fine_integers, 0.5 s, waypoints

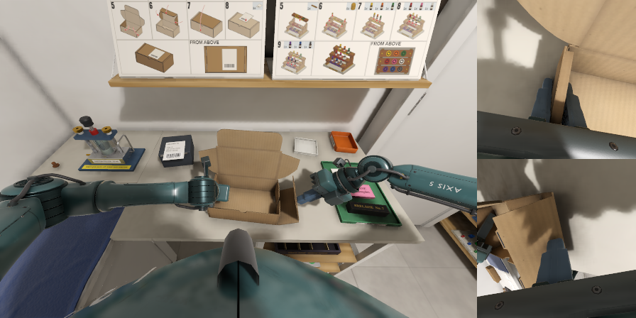R 400 -195 66, 8 61 -79, -9 -78 -61, 0. L 461 80 22, 56 -3 -82, -11 -99 -5, 13. Base. Head 0 46. Camera 108 0 546, 70 0 -72, 0 -100 0
40001,-19529,6590,-24762,1502,-602,0,46131,7994,2215,-29839,1943,-9259,1323,0,0,0,-7,8013

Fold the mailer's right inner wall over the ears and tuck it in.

40908,-18616,6894,-25239,2141,-2637,4000,46121,8124,1312,-29734,1939,-9488,1273,-16,-11,2,-23,8009
